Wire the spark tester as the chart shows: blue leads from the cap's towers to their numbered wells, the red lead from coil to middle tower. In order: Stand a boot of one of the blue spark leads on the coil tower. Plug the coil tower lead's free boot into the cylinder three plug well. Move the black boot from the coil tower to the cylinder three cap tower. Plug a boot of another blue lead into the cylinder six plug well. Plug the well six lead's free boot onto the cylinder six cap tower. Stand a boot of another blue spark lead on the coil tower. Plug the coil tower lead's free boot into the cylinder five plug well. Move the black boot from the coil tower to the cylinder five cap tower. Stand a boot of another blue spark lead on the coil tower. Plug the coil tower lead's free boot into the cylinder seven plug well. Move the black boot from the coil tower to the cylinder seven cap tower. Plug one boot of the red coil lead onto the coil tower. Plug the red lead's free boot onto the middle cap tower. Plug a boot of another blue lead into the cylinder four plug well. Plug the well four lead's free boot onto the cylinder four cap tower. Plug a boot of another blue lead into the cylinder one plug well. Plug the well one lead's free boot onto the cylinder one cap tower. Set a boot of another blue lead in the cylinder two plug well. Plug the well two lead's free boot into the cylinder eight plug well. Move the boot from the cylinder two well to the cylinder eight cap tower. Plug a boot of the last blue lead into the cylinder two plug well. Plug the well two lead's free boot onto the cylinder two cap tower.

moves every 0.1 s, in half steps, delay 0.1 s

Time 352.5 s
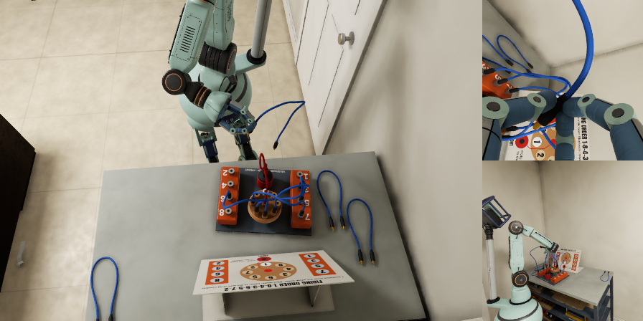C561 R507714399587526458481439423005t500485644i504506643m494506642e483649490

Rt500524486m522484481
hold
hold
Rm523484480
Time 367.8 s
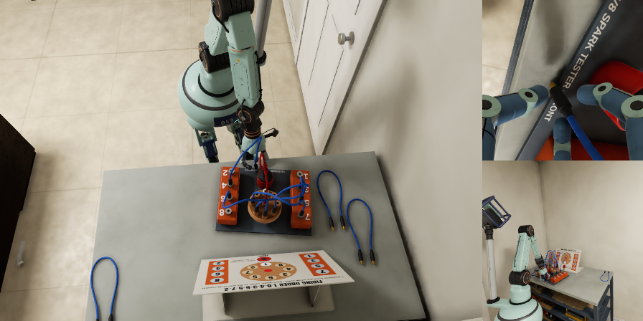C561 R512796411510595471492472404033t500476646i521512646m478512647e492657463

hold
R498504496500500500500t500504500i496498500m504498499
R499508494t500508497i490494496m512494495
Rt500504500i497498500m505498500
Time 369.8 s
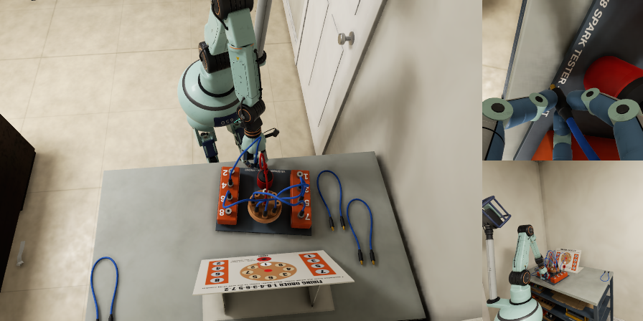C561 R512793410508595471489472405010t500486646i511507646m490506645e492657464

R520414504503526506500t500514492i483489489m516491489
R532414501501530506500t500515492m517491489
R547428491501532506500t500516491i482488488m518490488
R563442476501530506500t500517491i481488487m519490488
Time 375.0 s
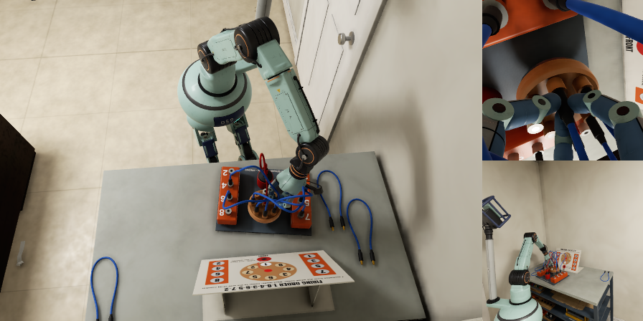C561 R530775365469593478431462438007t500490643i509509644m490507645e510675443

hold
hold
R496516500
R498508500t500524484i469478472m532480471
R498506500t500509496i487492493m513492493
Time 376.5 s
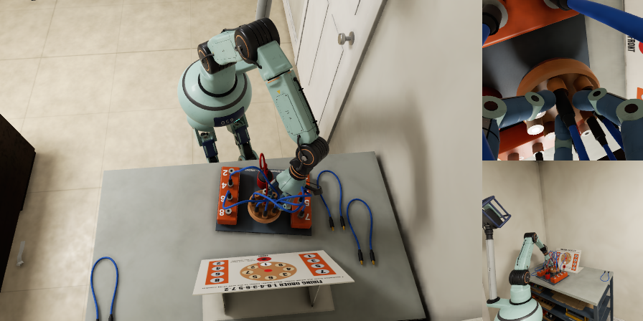C561 R530776365469593479431463438020t500483644i515511645m484510646e510675443

R511478509t500498501
R524472520t500499500i502500500
R533472535500496498500t500499500
R528480559500488496500i501500500
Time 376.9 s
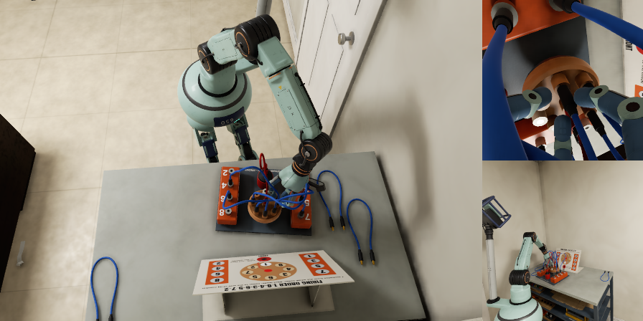C561 R532772368469593479431463438026t500479646i518511646m482511647e510674445

R518486580503482492500
R504492597503474490500
R494496598503470490500
R494500564503480494500
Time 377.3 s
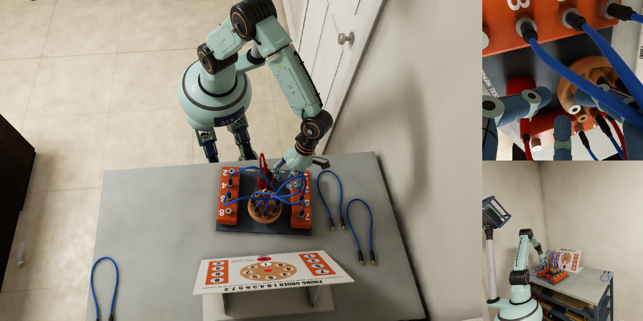C561 R537768384476594476439466428027t500479646i518511646m482511647e506664457

R496502522
R500502500
hold
R497500506500498498500
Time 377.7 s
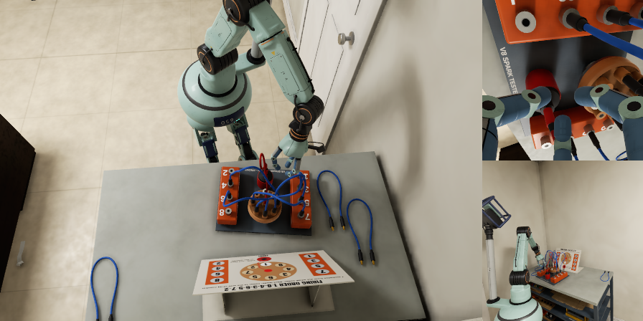C561 R536768393481595474445468423027t500479646i518511646m482511647e502660463

R482500538501486494500
R463498573501474492500
R440496582501470492500
R424496573503470494500
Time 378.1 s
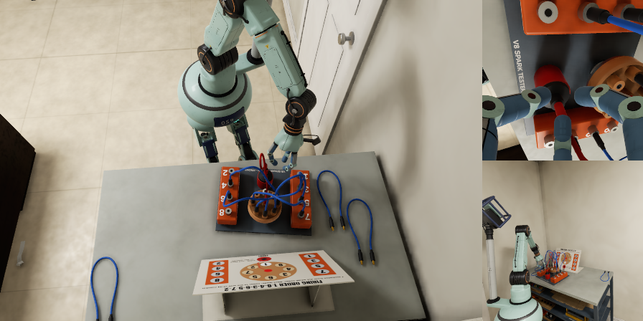C561 R532768400487595473452470418027t500479646i518511646m482511647e496656470

R425494567506472499500
R427490563510474503500
R418484552515472510500
R406478537521468516500
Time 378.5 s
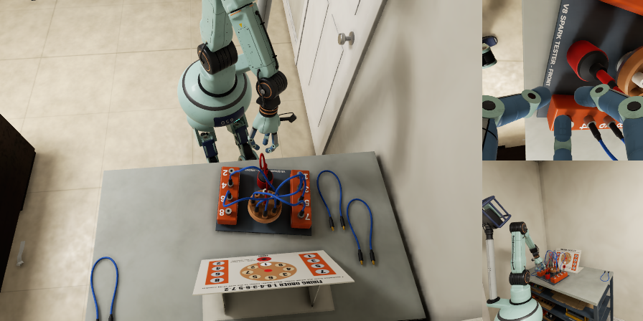C561 R516767416495596474470474408027t500479646i518511646m482511647e483650486

R393478522526464517500
R385480509529460515500
R383484486523458510500
R389488465516458506500
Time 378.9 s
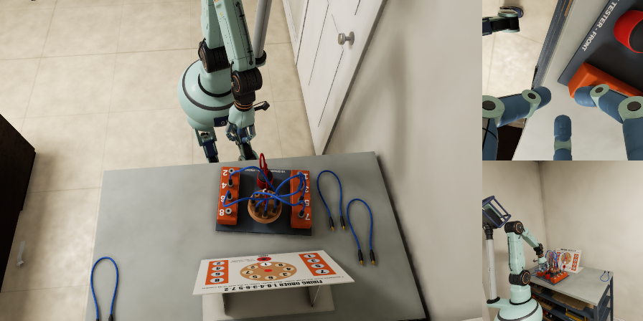C561 R493763422490599489499489401027t500479646i518511646m482511647e480649495

R393496445506460503500
R396500431496460502500
R399502428485460507500
R399502428477460510500
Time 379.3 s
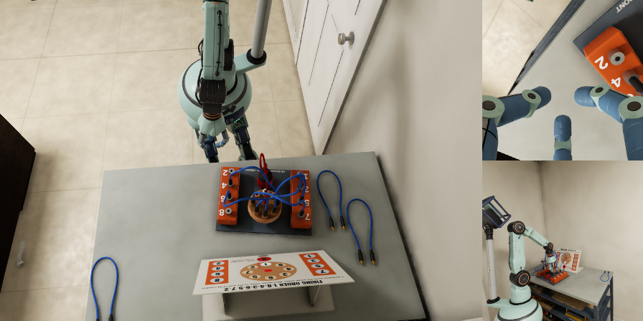C561 R470761412492599490530493405027t500479646i518511646m482511647e482649488

R399502426475460514500
R397502423474460518500
R399504426478460522500
R397502423484462523500
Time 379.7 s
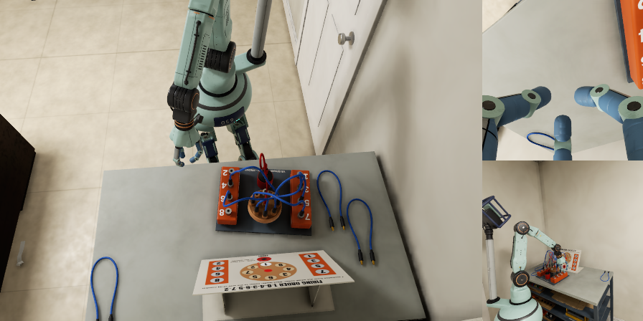C561 R449762395490595471558482421027t500479646i518511646m482511647e479651479

R399502424492462523500
R399504422496462524500
R403510420500464522500
R410516415500466522500
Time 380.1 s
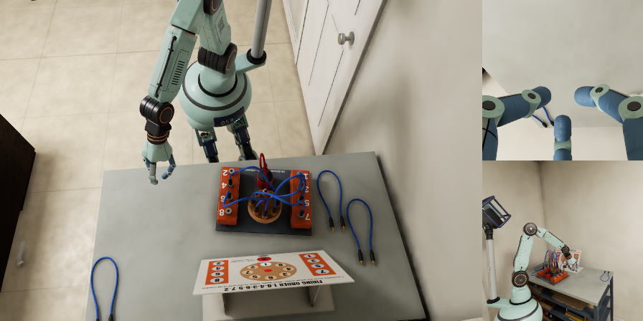C561 R427762379486591460581488443027t500479646i518511646m482511647e471655465

R419528408500468520500
R429540403502470518500
R437546401502472518500
R440550398500472518500
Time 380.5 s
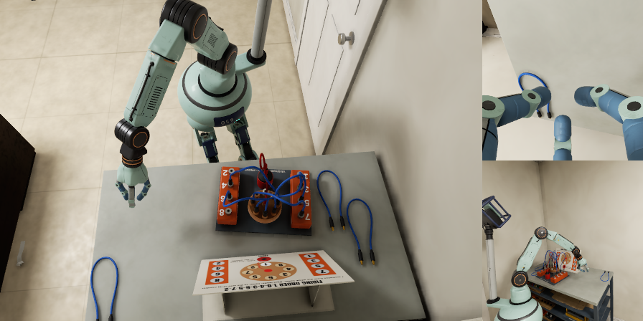C561 R409767360483589458593501464027t500479646i518511646m482511647e459665448

R442550398500474518500
R442550398500474516500
R442550398500472516500
R443550402500474518500
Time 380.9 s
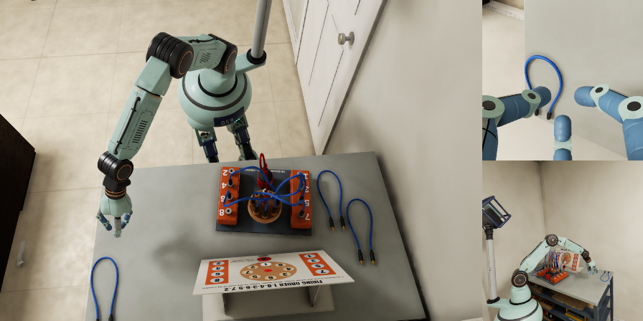C561 R396777338481588456598514484027t500479646i518511646m482511647e448683432

R450546415500478516500
R463536432501482512500
R478520460
hold
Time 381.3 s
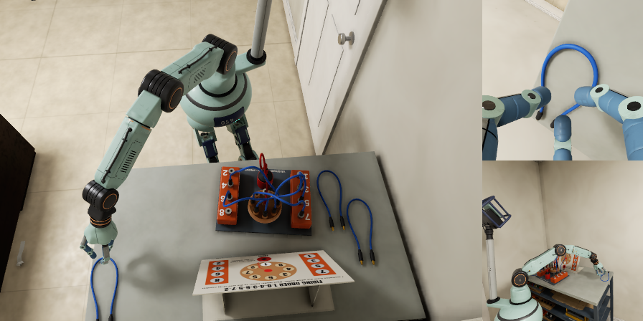C561 R385786320479586454597524502027t500479646i518511646m482511647e439706421

R500502498498500502500
R502502500
hold
R500504498
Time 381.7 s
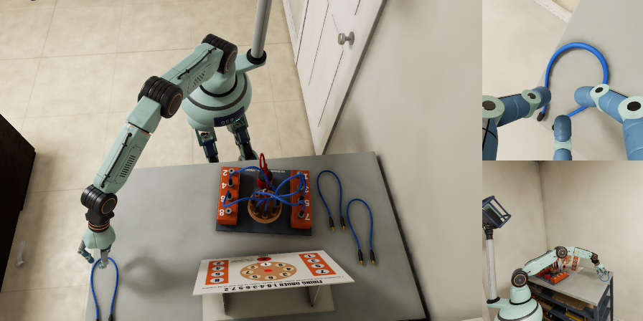C561 R384787318478586453597526502027t500479646i518511646m482511647e439709420

R495524489
R492546481
R490558479
R492556483
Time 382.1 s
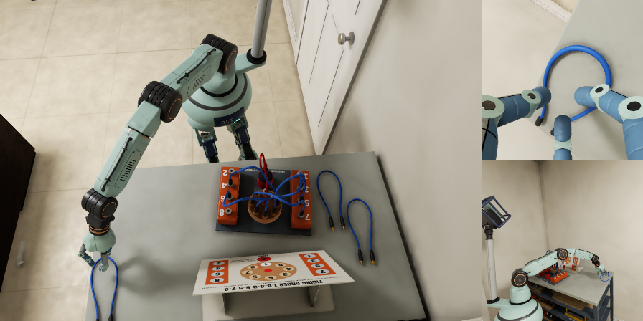C561 R384792316478586453597526502027t500479646i518511646m482511647e438715418

R497544492
R500528498
R500516500
Ri501501501
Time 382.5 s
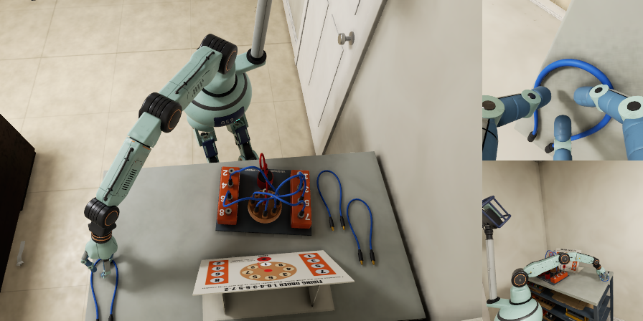C561 R383800314478586453597526502026t500479646i518510646m482511647e436723417

Ri503502502
hold
Ri504502502
R498516496
R498518496
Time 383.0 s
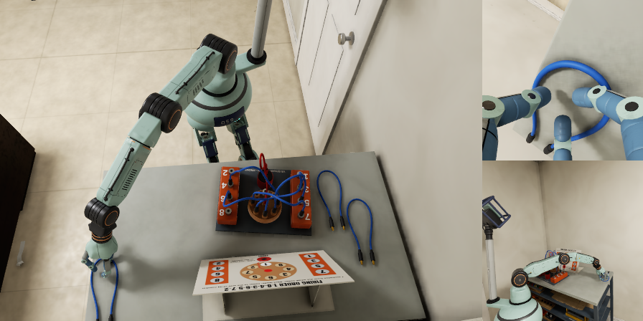C561 R383801314479586454597525503025t500479646i517510646m482511647e436724416

Ri505503502
hold
R496518496i506504502
hold
R498518498i507504503
R509518513498500500500i508505503
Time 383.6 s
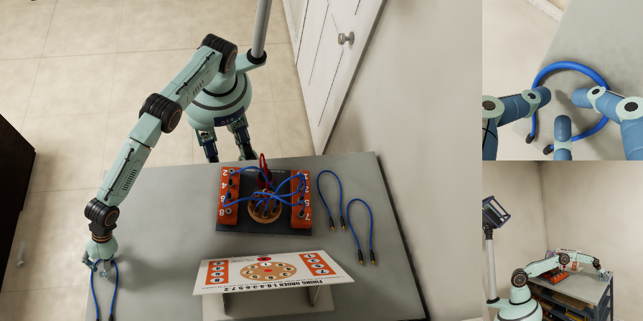C561 R383801315479586454597525503025t500479646i516509646m482511647e436724416

R521516532500500500500i509505503
R531512549502500498500i512508504
R538510560504500498500i516510505
R540510562506500499500i517511505
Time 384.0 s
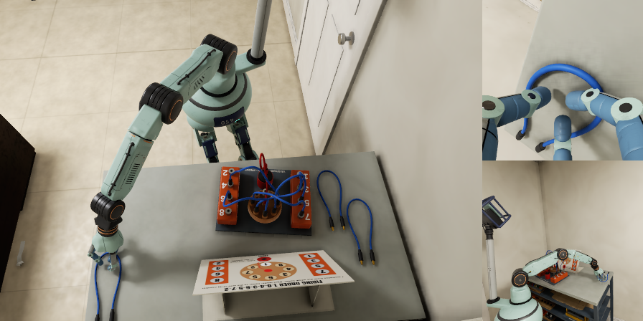C561 R387802322479587455597525503021t500479646i511506644m482511647e439714418

R540510562506500497500i518512505
R538510562506500497500i518512505
R540510564506500497500i519513505
R540510562506500497500
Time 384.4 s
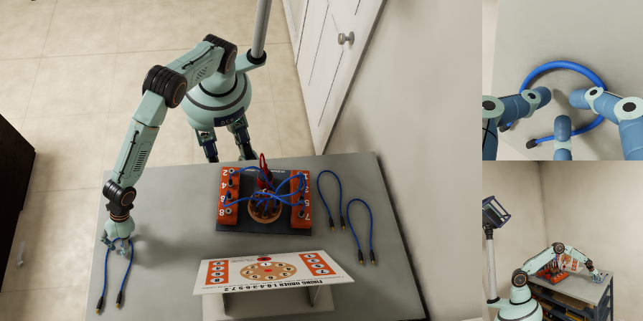C561 R395801334481589458597523504023t500479646i514508645m482511647e443700422

R540510562i519513505
R540510562506500497500i520513505
R540510564506500497500
R540510562506500497500i521513505
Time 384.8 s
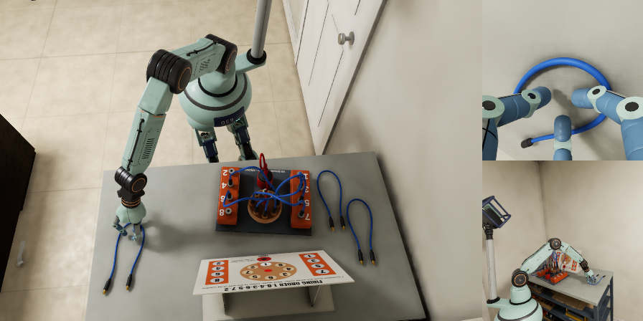C561 R404801347482590461598521505025t500479646i516510645m482511647e448689427

R540510562506500497500
R540508562506500497500i521513506
R540508564508500497500
R540508564508500497500
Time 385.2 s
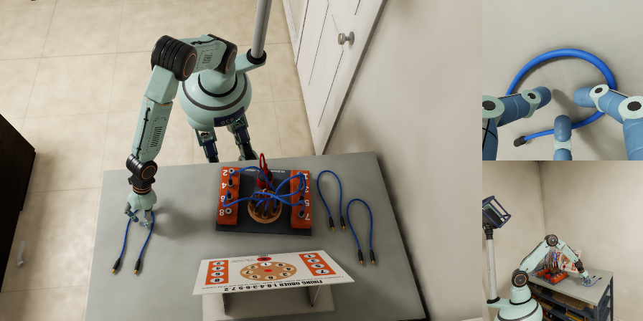C561 R412801359484592464598520505026t500479646i518511646m482511647e452681432

R540510564506500497500i520512506
R540510562506500497500
R540508562506500497500
R533498552506500497500i521513505
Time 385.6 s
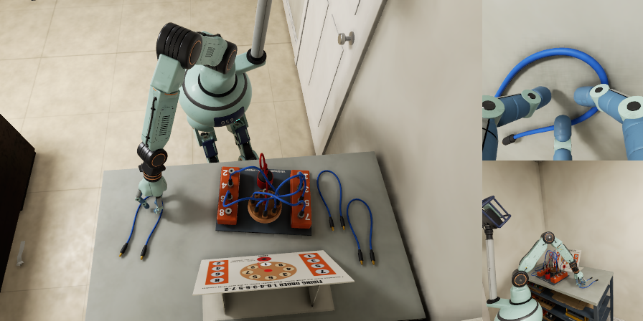C561 R420801372485593467598518506027t500479646i518511646m482511647e456675437

R524484539506500497500i520513505
R507462509504504496500i517511504
R490444479507508495500i509505502
R471442447511518489500i490493498
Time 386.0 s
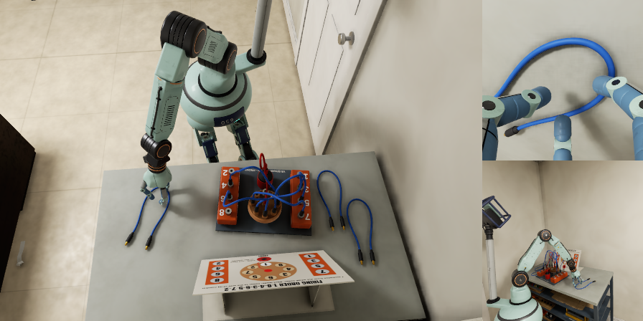C561 R423795377487595471599515505041t500479646i537522651m482511647e460670442

R459450424516526485500i483489496
R452456413518530484500i484490496
R452458413517532486500i491495497
R454458413517532488500
